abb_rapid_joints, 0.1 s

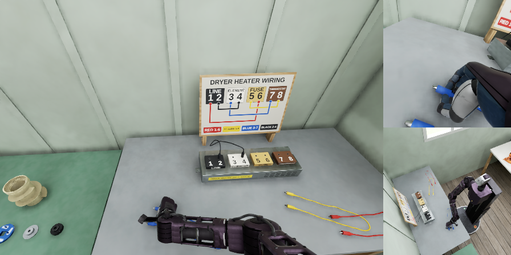R joints 34 9 -89 79 -9 -62 120, 432 109 818, 12 40 -91, 96 -29 0, 3, tips 15 27 89, 16 48 91, 5 37 60, -9 34 53, -18 33 48. Torso joints 810. Base. Head -3 42. Camera 134 -6 1538, 74 -4 -67, -5 -100 0
MoveAbsJ [34.1,8.7,-88.5,79.4,-9.5,-62.5,120.2], vmax, fine, tool0;
g_MoveTo 3.0;
Set_thumb [14.5,26.8,89.3];
Set_index [15.6,48.0,90.5];
Set_middle [5.3,36.9,59.6];
Set_ring [-8.6,33.9,53.0];
Set_little [-18.1,33.2,48.3];
Set_torso [809.9];
Set_base [0.0,0.0,0.0];
Set_head [-3.2,42.1];

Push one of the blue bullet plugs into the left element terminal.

g_MoveTo 0.0;
Set_thumb [15.3,32.3,87.6];
Set_index [16.5,43.2,88.7];
Set_middle [5.3,36.9,56.6];
Set_ring [-8.6,33.9,51.0];
Set_little [-17.3,34.3,47.0];
